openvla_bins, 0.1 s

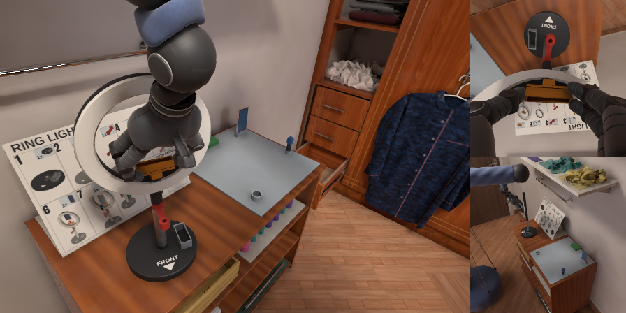R -151 12 519, -35 47 81, -85 21 -49, 64, tips 0 -44 176, 15 39 178, -15 46 178. Base. Camera 617, 7 -83 -56

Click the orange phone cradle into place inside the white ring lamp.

126 125 134 128 128 128 81 128 128 128 128 128 128 128 128 128 128 128 128
